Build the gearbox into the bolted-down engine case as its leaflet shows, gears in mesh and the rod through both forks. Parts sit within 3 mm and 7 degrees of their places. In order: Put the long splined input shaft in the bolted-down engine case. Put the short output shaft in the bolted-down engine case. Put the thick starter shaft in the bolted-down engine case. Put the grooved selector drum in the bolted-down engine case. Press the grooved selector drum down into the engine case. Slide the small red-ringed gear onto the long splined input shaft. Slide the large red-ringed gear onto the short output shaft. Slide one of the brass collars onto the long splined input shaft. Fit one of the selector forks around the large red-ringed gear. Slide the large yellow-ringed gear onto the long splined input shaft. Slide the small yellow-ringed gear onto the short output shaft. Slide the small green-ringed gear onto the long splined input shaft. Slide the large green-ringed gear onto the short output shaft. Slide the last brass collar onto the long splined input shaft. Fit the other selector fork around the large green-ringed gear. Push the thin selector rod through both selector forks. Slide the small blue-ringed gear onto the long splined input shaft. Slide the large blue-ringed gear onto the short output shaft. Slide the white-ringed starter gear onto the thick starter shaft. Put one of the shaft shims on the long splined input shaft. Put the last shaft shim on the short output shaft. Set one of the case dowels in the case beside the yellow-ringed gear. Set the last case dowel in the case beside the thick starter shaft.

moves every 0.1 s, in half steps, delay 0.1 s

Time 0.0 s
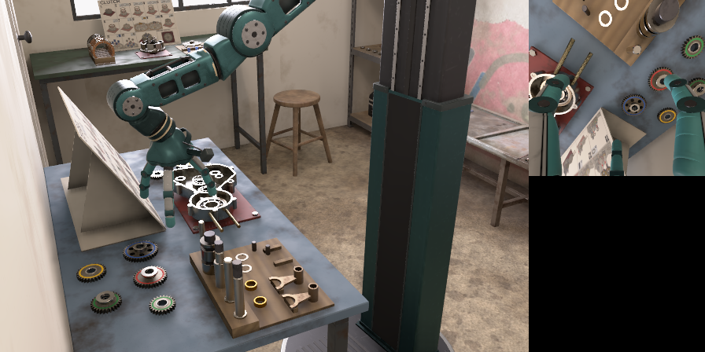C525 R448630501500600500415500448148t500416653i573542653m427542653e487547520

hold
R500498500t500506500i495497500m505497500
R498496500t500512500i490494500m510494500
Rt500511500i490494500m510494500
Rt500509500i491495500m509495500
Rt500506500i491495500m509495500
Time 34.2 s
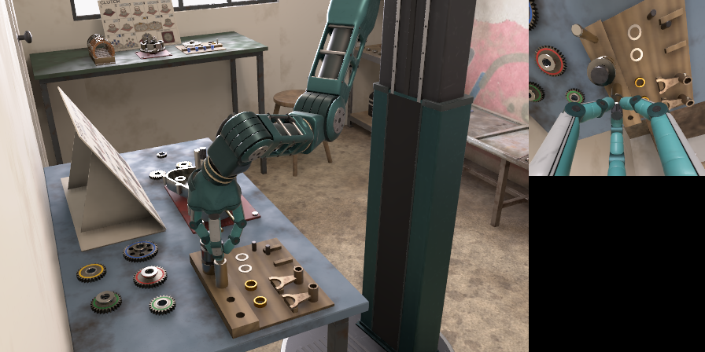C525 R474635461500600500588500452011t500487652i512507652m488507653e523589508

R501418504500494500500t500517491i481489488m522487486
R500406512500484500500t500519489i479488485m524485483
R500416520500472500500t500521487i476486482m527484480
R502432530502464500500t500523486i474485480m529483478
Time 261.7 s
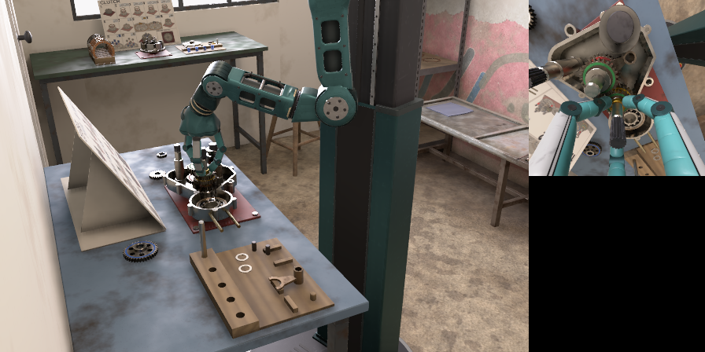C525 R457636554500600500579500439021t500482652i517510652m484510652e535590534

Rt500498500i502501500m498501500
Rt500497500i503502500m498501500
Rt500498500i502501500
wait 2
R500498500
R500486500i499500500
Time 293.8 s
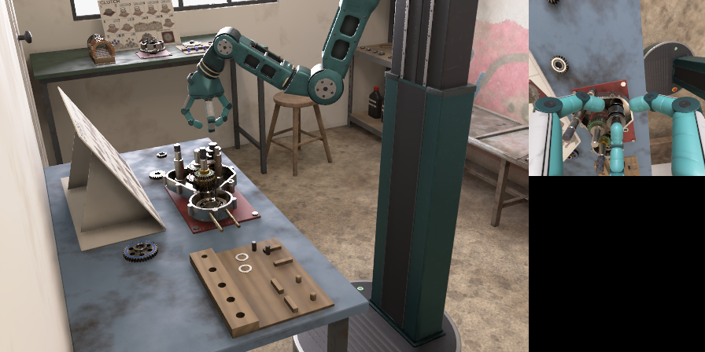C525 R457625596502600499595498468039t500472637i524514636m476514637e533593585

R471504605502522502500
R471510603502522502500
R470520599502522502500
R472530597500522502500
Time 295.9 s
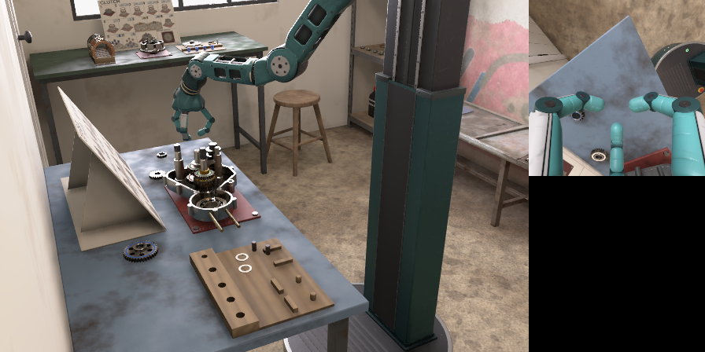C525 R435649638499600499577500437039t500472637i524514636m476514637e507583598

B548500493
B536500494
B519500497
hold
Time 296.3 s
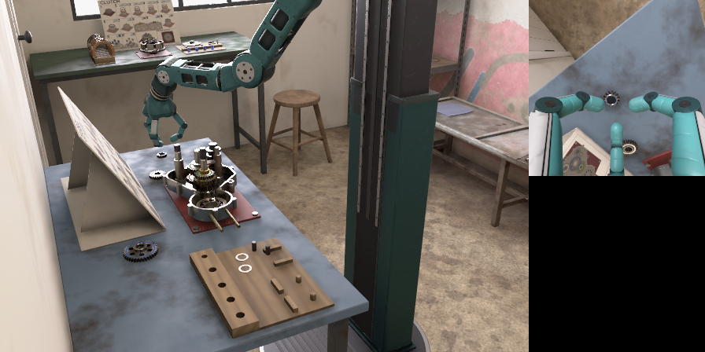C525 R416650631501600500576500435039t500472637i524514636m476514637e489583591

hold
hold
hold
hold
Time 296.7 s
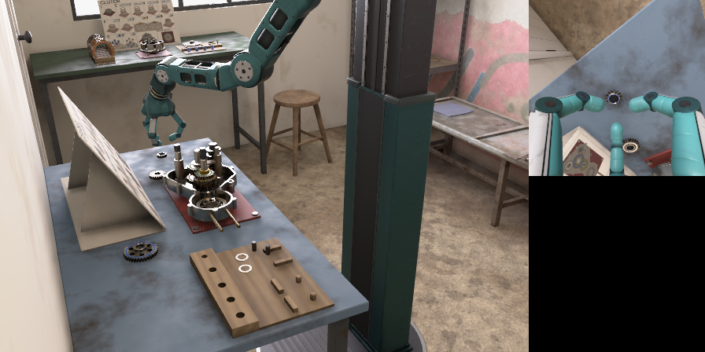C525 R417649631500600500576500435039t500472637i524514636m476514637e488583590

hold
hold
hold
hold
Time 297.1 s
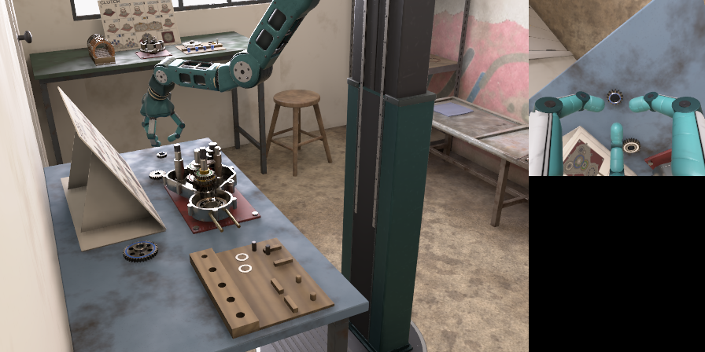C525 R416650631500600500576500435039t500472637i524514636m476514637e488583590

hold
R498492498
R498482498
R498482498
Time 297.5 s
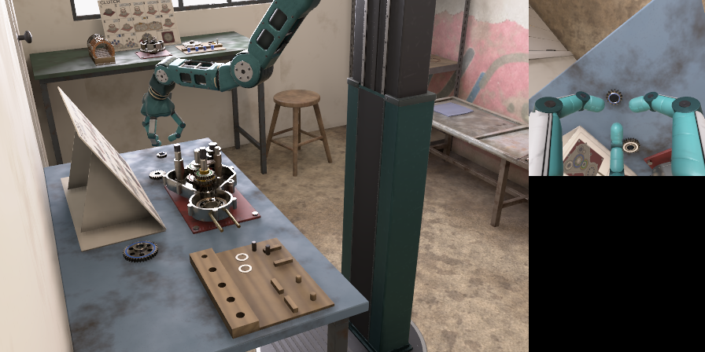C525 R416649631500600500576500435039t500472637i524514636m476514637e488583590

hold
R498504498
R498514498
R498516500
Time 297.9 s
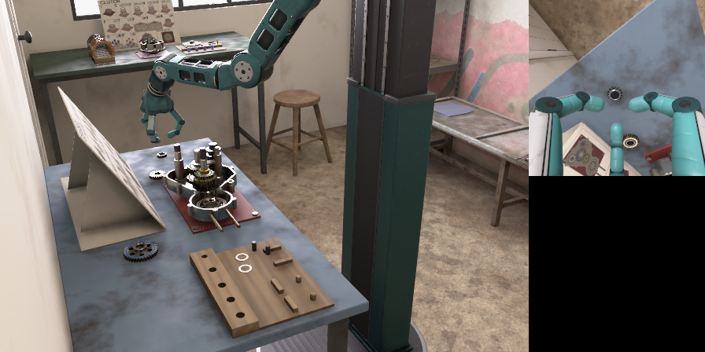C525 R416647631500600500576500435039t500472637i524514636m476514637e488583590

R500510500
R500504500
hold
R500500500
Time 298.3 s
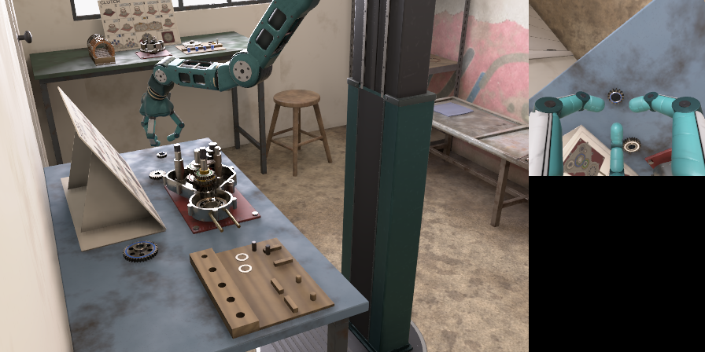C525 R415649631500600500576500435039t500472637i524514636m476514637e487583590

hold
hold
R498514500
R496530501
R498540500
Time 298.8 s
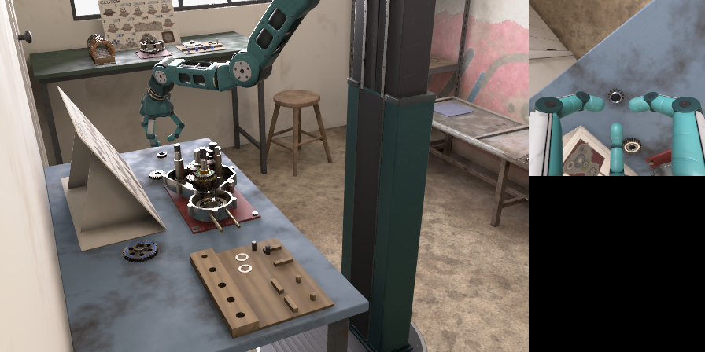C525 R415650631500600500576500435039t500472637i524514636m476514637e487583590

R498542500502500500500
R500536500
R500524498
R502514500
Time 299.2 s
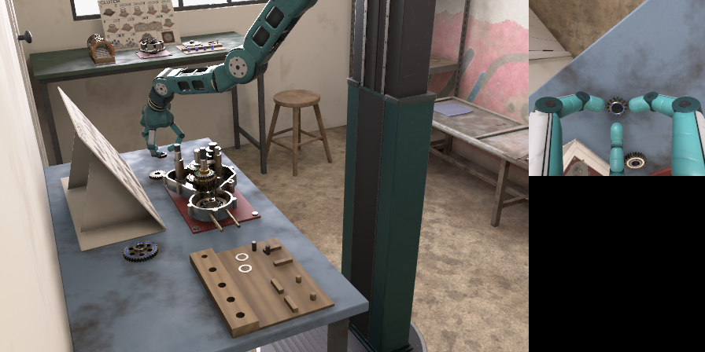C525 R415658631501600500576500435039t500472637i524514636m476514637e484581591

R500504500
hold
hold
Rt500504500i498499500m503498500
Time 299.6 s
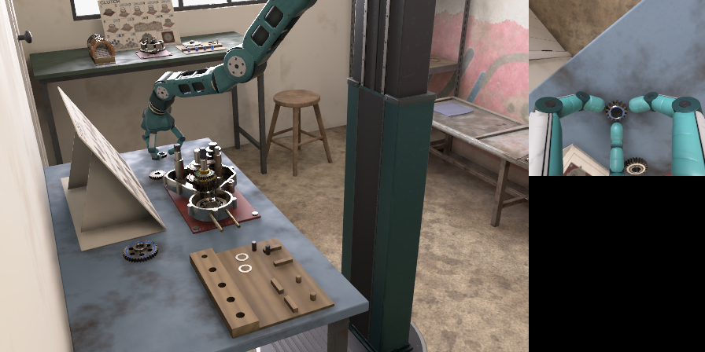C525 R415660631500600500576500435039t500472637i524514636m476514637e484580592

Rt500507500i496498500m505497500
hold
Ri496498500m505497499
Rt500503500i496498500m505497500
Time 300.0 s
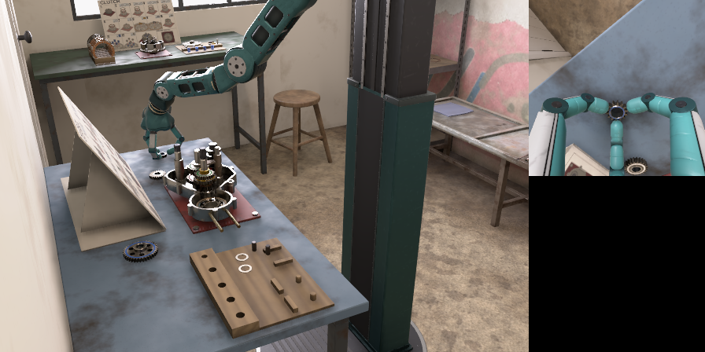C525 R415660631500600500576500435029t500479637i521512636m480511637e484580592

Ri496498500
Rt500499499i499499499m501499499
Rt500502497i496498497m504497496
R500500500
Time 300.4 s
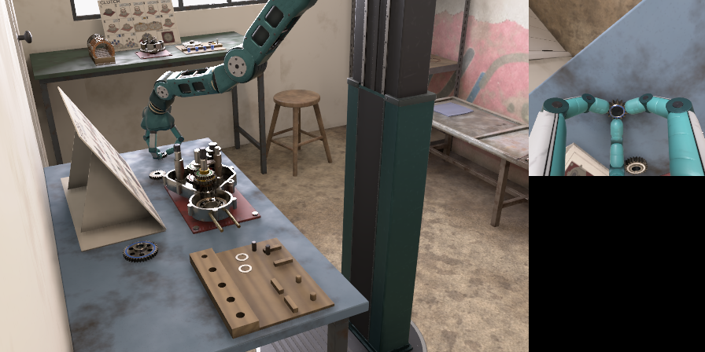C525 R415660631500600500576500435026t500479637i519511637m482510637e484580592

R500486500t500504498i496497498m504497498
R502466498i495497498m505497498
R507438484500498500500t500505498i494496497
R516420468500496500500m506496496
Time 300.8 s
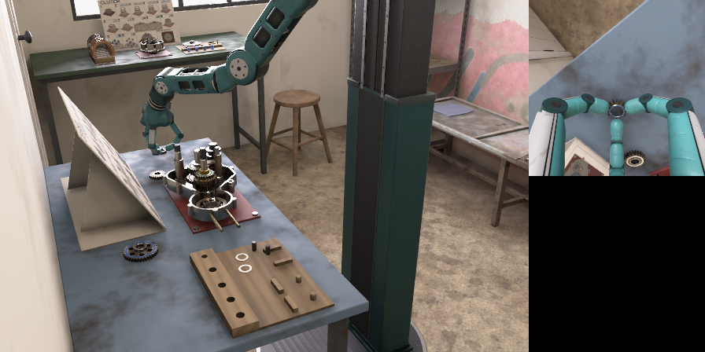C525 R415655631500600500576500435025t500479637i519511636m483510636e485582591

R529416448500492500500t500506497i493495496m507496496
R538424434500490500500t500506496i492495495m508495495
R544434420498488498500t500507496i491494495
R545442416498486498500i491494494m508495494
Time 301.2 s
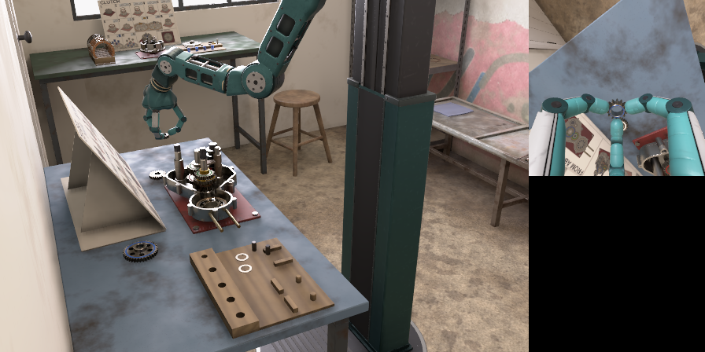C525 R421639619499600501580501440025t500479637i519511637m483510636e495589584

R548450411500486498500i491494494m508495494
R550454409500486498500i491494494m508494495
R551458407498486498500
R550462407498486498500
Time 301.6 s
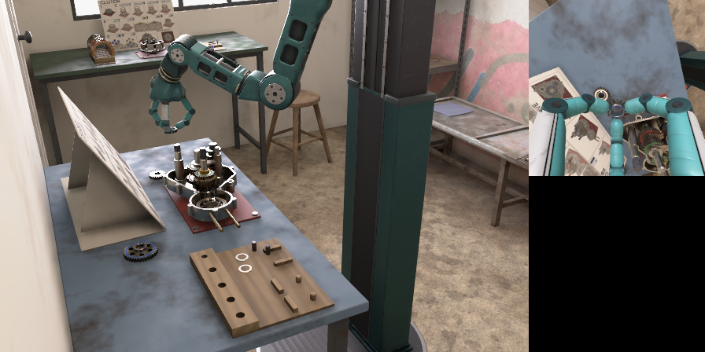C525 R431628601499600501585501448025t500479637i519511637m483510636e505594576

R550464407498486498500
R551464405498484498500
R551464405500484498500
R551464405500486498500
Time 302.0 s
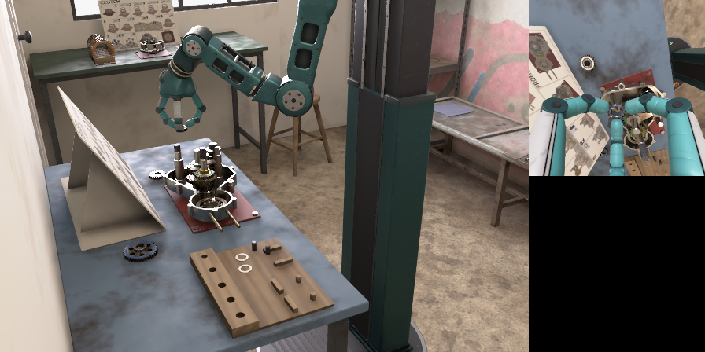C525 R442621582499600500591501458025t500479637i519511637m483510637e514596570

R550464407498486498500
R550464409498486498500i491494494m508494494
R545472416498488498500i491494494m508494494
R537482428498490498500i492493494m508494495
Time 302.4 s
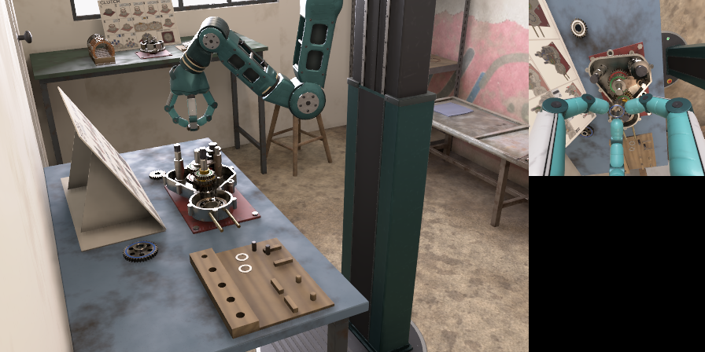C525 R451614565499600501594501466025t500479637i519511637m483510637e520597567

R525496450500492498500i492493494m508494495
R515508473500494498500i492493494m508494495
R506510489t500505497i494495496m505495496
Ri494495496m505495496
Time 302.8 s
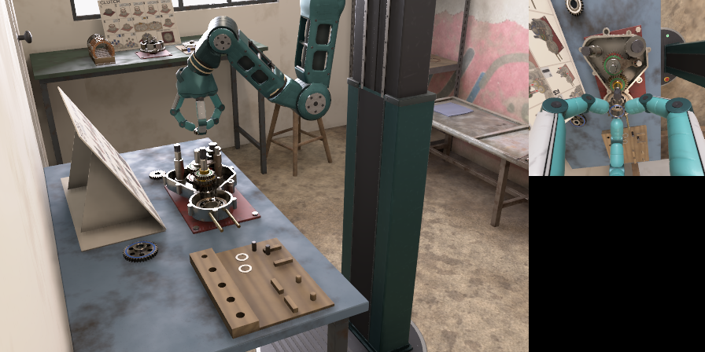C525 R457613554499600500596501472025t500479637i519511637m483510637e522597566

Ri494495496m505495496
Ri494495496m505495496
R500502500i494495496m505495496
R500510500i494494496m505495496e500510500
R500524500i494494496m505495496e500526500
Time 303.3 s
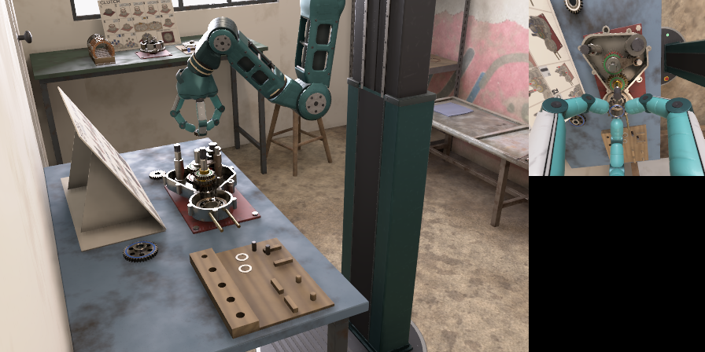C525 R457613554500600500596500472025t500479637i519511637m483510637e522597566

R500534500i494494496m505495496e498538500
R500532500i494494496m505495496e498536498
R500520500i494494496m505495496e498522500
Ri494494495m505495496
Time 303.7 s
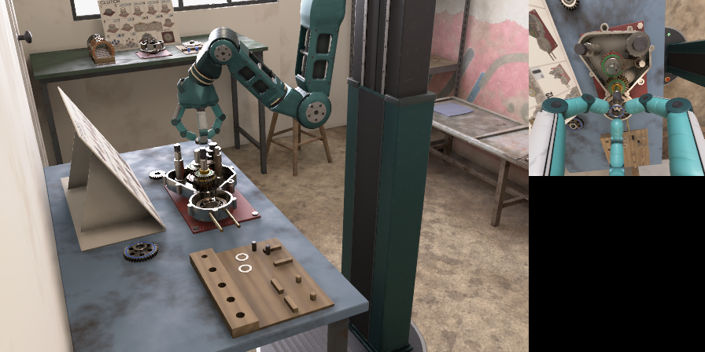C525 R457619554500600500596500472025t500479637i519511637m483510637e522603566

R500500500i495494495m505495496
Ri495494496m505495496
Ri495494496m505495496
Ri495494496m505495496
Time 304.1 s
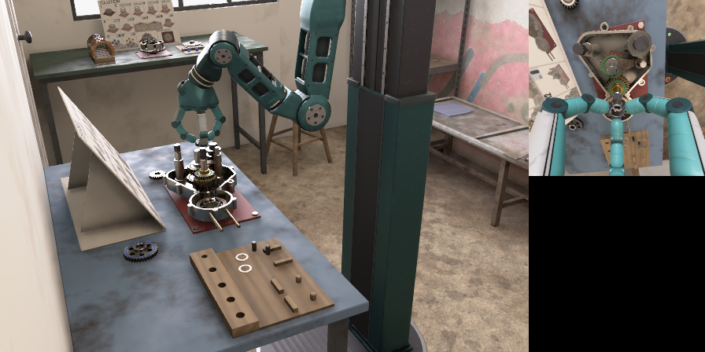C525 R457620554500600500596500472025t500479637i519511636m483510637e522604566

R502504500i495494496m505495496
R504510497i495494496m505495496
R502516498i495494496m505495496
R500520498i495494496m505495496
R500532500i495494496m505495496
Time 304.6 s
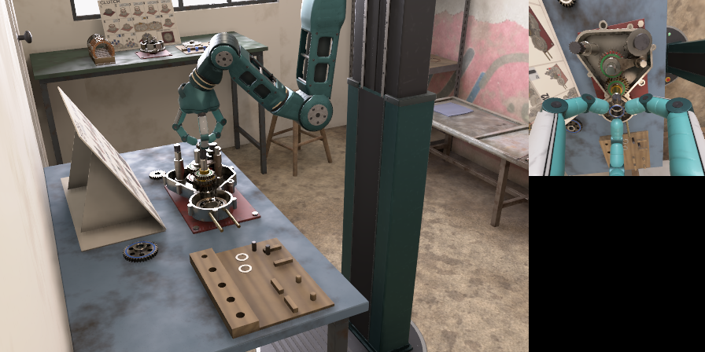C525 R457622554500600500596500472025t500479637i519511636m483510637e524604566

R500548500i495494496m505495496
R500552500i495494496m505495496
R502544500i495494496m505495496
R500532500i495494496m505495496
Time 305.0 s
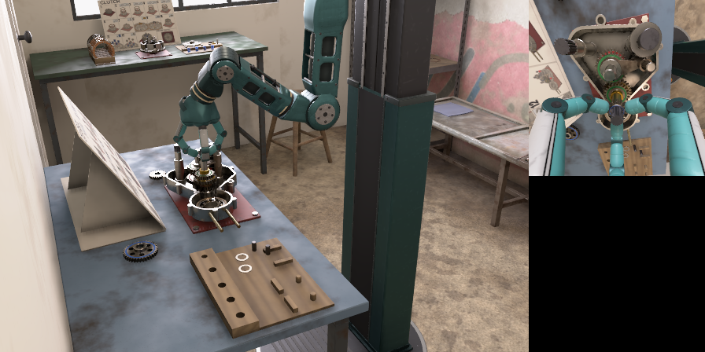C525 R457629554500600500596500472025t500479637i519511636m483510637e529605568

R500526500i495494496m505495496
R500516500i495494496m505495496
Ri495494496m505495496
R500502500i495494496m504495496
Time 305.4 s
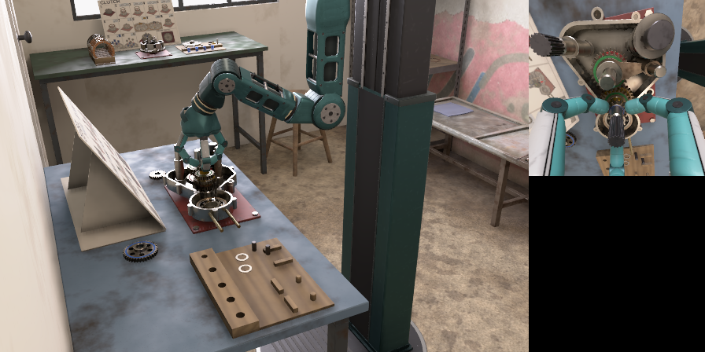C525 R457636554500600500596500472025t500479637i519511636m483510637e531605569

Ri495494496m504495496
Ri495494496m504495497
Ri495494496m504495497
Rt500502499i498497499m502498499
Rt500499500i501500500m499500500
hold
Rt500498500i502501500m498501500
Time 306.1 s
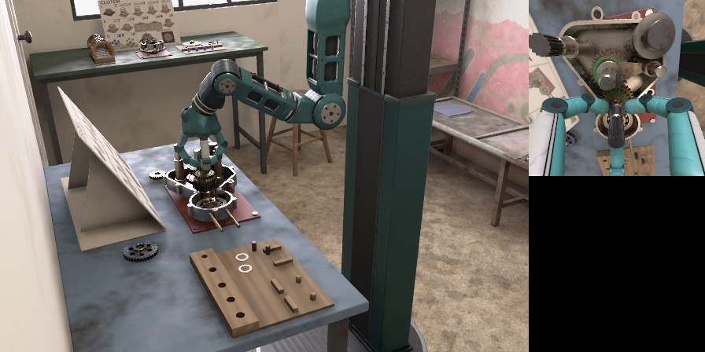C525 R457636554500600500596500472026t500478637i519511636m483510636e531605569

Rt500497500i503502500m497502500
Rt500496500i504502500m496502500
Rt500496500m496502500
hold
hold
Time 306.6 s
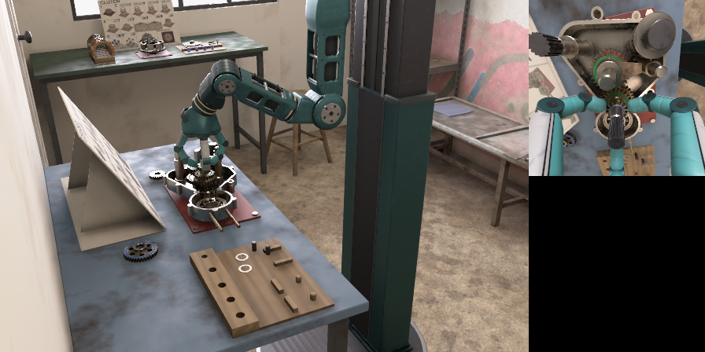C525 R457636554500600500596500472033t500475637i522513636m479512636e532605569

hold
R500488500
R500470498
R501442494
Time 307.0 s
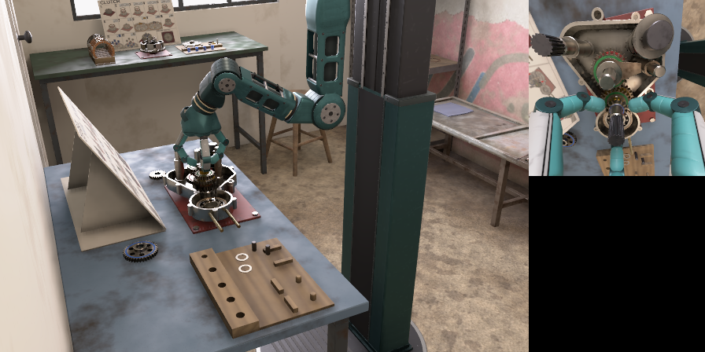C525 R457635554500600500596500472037t500473637i523513636m477513636e531605569

R501418485
R506418466500496498500
R510434443500494498500
R503460420
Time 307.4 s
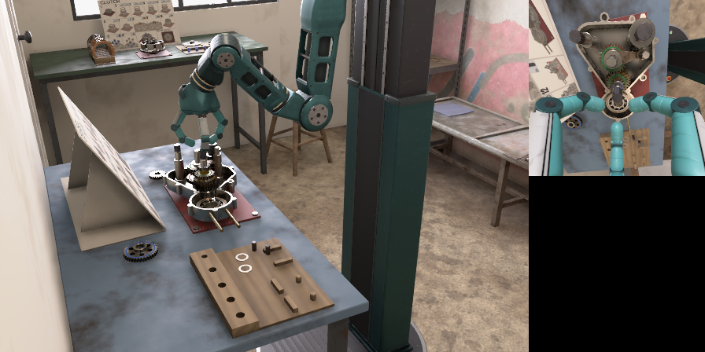C525 R458620549499600500596500473037t500473637i523513636m477513636e523604566

R492482402
R476496393500506498500
R460500396500512498500
R446500400500518500500
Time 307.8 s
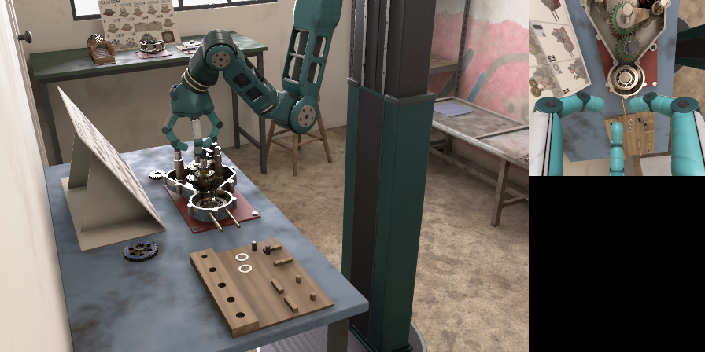C525 R457616532500600500596500473037t500473637i523513636m477513636e513602556

R439500406500520500500
R435502406498522500500
R434506409498524500500
R435516413498524502500
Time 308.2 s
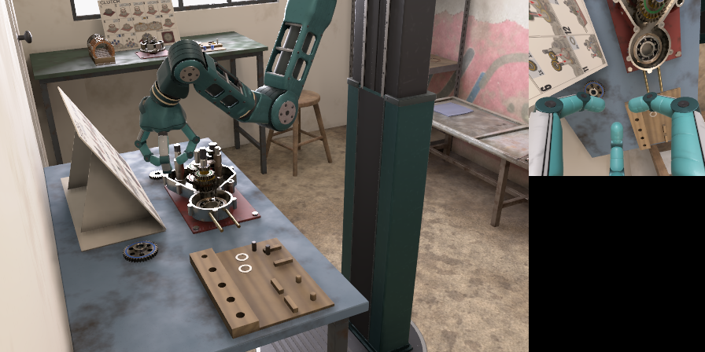C525 R443616509501600500591499457037t500473637i523513636m477513636e501595542

R437532416498522502500
R450558432498518502500
R465582454498512500500
R481596475498506500500
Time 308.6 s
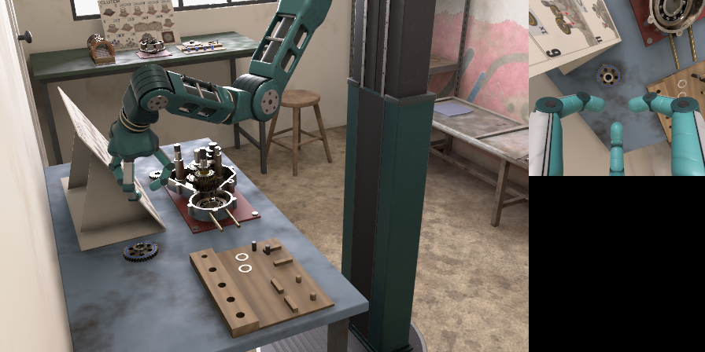C525 R431625494500600501583500445037t500473637i523513636m477513636e491585530

R493598493
R496584509
R490562524
R485536529
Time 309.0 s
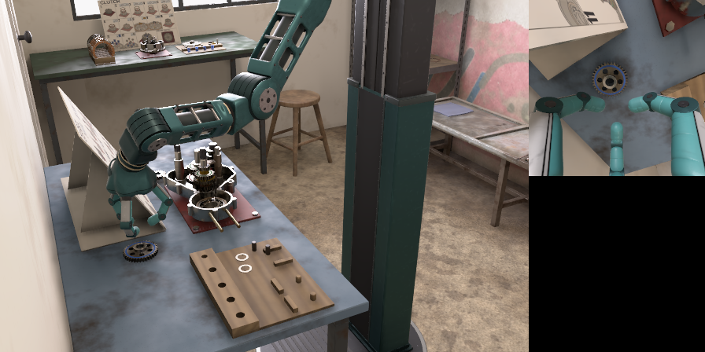C525 R430642492501600501582500443037t500473637i523513636m477513636e490583529

R486520531
R490512524
R495508515
R499504504
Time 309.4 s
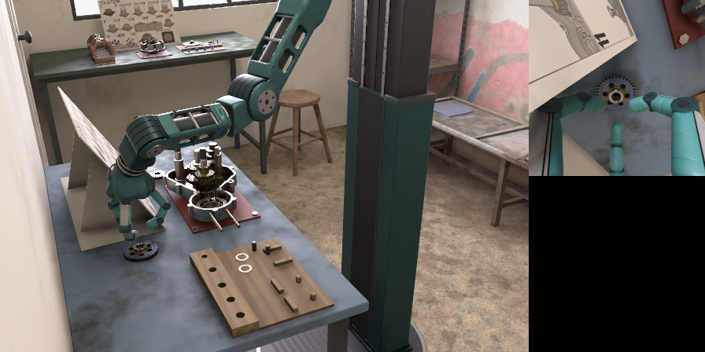C525 R427647498501600500582499443037t500473637i523513636m477513636e490585532

hold
hold
hold
R500516498t500502499i499500500
R500532498500500502500m501500500
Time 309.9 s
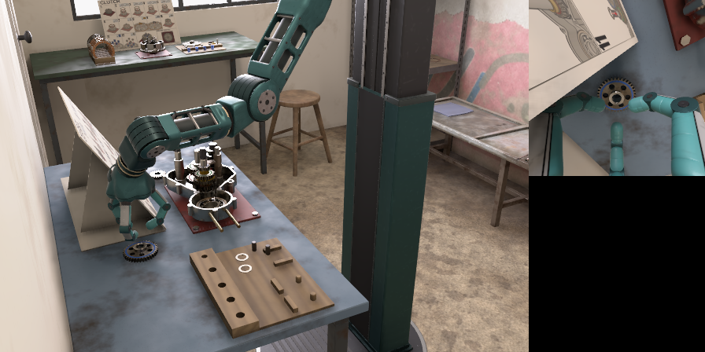C525 R427648498500600500582500443037t500473637i523513636m477513636e490586533

R500544498
R500548500
R500540500
R500528502
